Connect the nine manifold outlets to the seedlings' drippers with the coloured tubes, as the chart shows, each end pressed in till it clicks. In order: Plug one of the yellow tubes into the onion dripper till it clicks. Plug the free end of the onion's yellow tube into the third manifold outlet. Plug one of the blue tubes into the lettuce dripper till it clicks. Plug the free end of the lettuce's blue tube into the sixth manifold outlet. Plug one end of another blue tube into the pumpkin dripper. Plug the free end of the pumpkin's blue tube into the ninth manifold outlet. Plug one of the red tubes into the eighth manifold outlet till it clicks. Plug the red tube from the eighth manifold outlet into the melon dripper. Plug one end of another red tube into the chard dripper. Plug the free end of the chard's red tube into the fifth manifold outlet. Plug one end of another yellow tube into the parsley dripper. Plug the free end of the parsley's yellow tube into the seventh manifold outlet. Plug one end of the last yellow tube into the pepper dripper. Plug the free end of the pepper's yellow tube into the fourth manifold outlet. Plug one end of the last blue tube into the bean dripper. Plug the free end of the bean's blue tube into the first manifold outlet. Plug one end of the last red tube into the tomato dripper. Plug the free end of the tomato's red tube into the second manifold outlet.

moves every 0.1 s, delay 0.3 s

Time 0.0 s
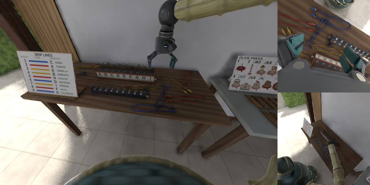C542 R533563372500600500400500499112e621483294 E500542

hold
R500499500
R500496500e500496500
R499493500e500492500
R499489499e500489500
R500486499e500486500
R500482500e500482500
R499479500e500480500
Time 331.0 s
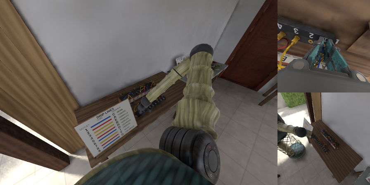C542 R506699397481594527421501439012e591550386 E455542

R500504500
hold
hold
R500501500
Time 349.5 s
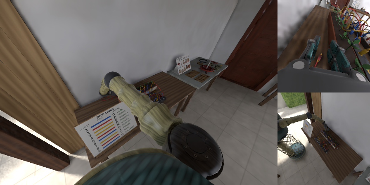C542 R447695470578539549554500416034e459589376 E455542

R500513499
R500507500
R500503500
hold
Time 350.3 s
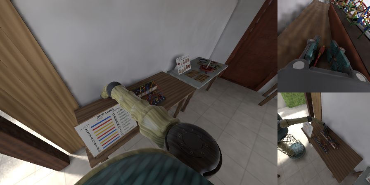C542 R448708469579539548552500414034e460605373 E455542

R499500499500500500466
hold
hold
R500500500
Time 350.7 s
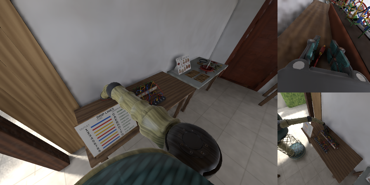C542 R447708469579539548552500415034e460606373 E455542

hold
R500496500
R500492500
R499482501499499502500
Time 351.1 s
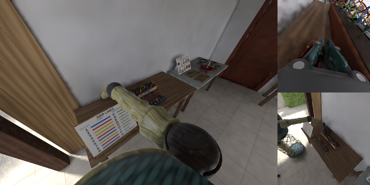C542 R447708469579539548552500414012e459606373 E455542

R499473502498497505500e505454513
R498462504495496508500
R498456505493495510500
R498451507491493512500
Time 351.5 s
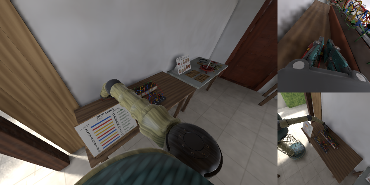C542 R447703470577541549553500415012e459600373 E455542

R497448508490492513500e533426515
R497446509489492514500e540432514
R497446510488492514500e546440512
R497446510487491513500e549449512
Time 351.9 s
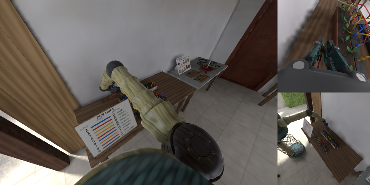C542 R446685473565557550561500421012e465571380 E455542

R497447509487491513500e553457511
R499449506486490514500e558464511
R502455499484490514500e562473511
R508470486482489514500
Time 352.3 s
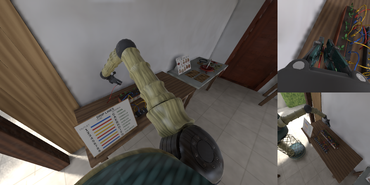C542 R445661476545577545571500430012e484544385 E455542

R513487473482489513500
R517502461482489512500
R519511454482490511500
R520517452482490510500e560513508
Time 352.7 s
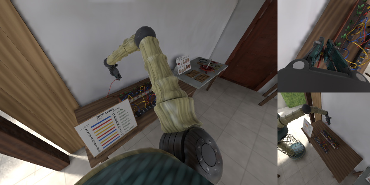C542 R446646473522593530581500442012e510531389 E455542

R519519453481490509500e556521508
R518523456481491508500e547527508
R516528460481491507500
R512533470482491507500
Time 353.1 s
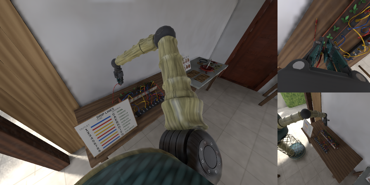C542 R454650453503600508589501455012e536530392 E455542

R508536481483492506500
R505537491485493504500
R502534497489494503500
R500524499493496503500
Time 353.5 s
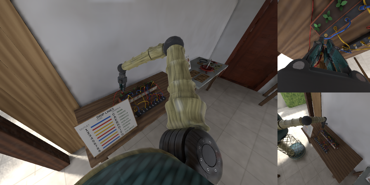C542 R459663438493598482595500468012e552542396 E455542

R500514499496498502500
R500506498
hold
hold
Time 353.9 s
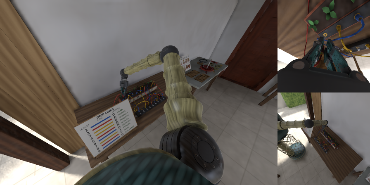C542 R460675437491594466597500475012e550555398 E455542

hold
hold
R501507502499500500500
R502516505498500500500
R502522505498500500500e495519503
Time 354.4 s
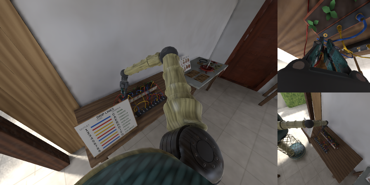C542 R460676437491594466597500475012e549557399 E455542

R502522505499500501500e496518503
R502516503
R500508500
R499503498
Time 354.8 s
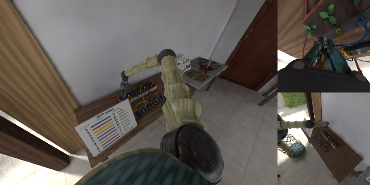C542 R461682439491593463597500475012e547562400 E455542

hold
hold
R500500500
hold
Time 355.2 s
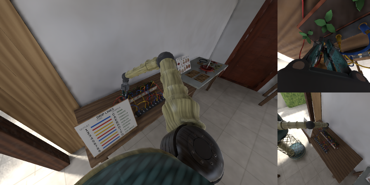C542 R462687439490592463597500475012e546565401 E455542

hold
hold
hold
R500501499
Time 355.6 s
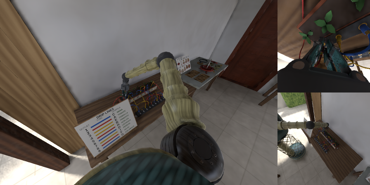C542 R462688439490592463597500475012e545565400 E455542

R500503499
R500504499
R499504499
hold
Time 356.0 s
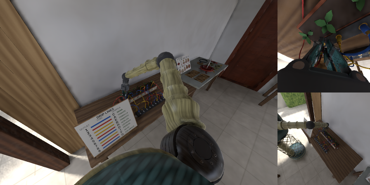C542 R462688439490592463597500475012e545565400 E455542

R500501499500500500500
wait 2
R500502499502500499500
R499503499505500499500
R499504499509500498500
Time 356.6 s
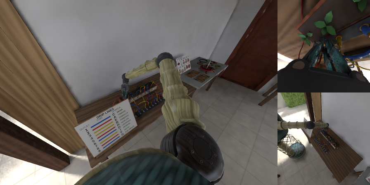C542 R462689439490592463597500475012e545566401 E455542

R499504499512500497500
R500505499511500497500
R500508499508500498500
R500511500
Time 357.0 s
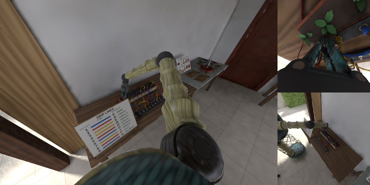C542 R461690439492595469597500475012e545564401 E455542

R500514500502500499500
hold
hold
hold
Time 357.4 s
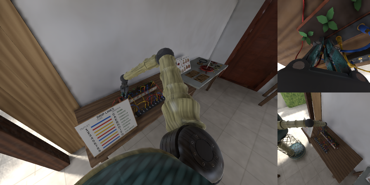C542 R461690440494598479597500476012e543559401 E455542

hold
R501502499
R501498499
R500497499501500500500
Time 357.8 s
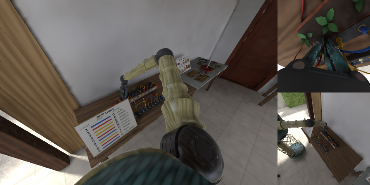C542 R461691440495598480597500475012e543560401 E455542

hold
hold
R500497499500500500512
hold
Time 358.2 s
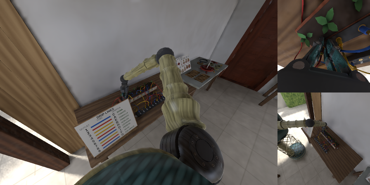C542 R462691439495598481597500475012e543558399 E455542

R500498499
hold
R500498500
R500494501
